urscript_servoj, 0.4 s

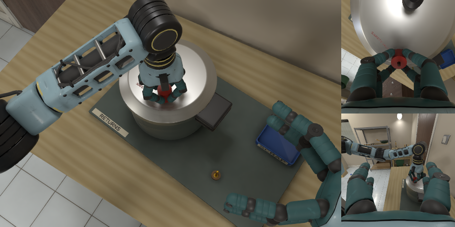R joints 33 19 -1 102 -74 89 -133, 476 -90 436, -1 100 -7, 100 1 -4, 112, tips 19 -66 131, 19 66 131, -19 66 131, -19 -66 131. L joints 65 12 -45 61 47 -107 164, 590 136 212, 0 0 -100, 67 -74 0, 13, tips 19 16 131, 19 -14 131, -19 -9 131, -19 11 132. Torso joints 794. Base. Camera 344 -61 807, 32 24 -92, 52 -86 -5
servoj([0.5844, 0.3309, -0.0161, 1.7728, -1.2933, 1.5462, -2.3291]) # right
rq_move(0) # right
set_thumb([0.019, -0.066, 0.131]) # right
set_index([0.019, 0.066, 0.131]) # right
set_middle([-0.019, 0.066, 0.131]) # right
set_ring([-0.019, -0.066, 0.131]) # right
servoj([1.1259, 0.2136, -0.7872, 1.0644, 0.8288, -1.8717, 2.8597]) # left
rq_move(225) # left
set_thumb([0.019, 0.016, 0.131]) # left
set_index([0.019, -0.014, 0.131]) # left
set_middle([-0.019, -0.009, 0.131]) # left
set_ring([-0.019, 0.011, 0.132]) # left
set_torso([0.794])
set_base([0.000, 0.000, 0.0000])

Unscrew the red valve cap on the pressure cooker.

servoj([1.1254, 0.2144, -0.7870, 1.0660, 0.8287, -1.8725, 2.8598]) # left
rq_move(247) # left
set_thumb([0.019, 0.012, 0.130]) # left
set_index([0.019, -0.010, 0.130]) # left
set_middle([-0.019, -0.006, 0.130]) # left
set_ring([-0.019, 0.008, 0.131]) # left
set_base([0.000, 0.000, -0.0002])
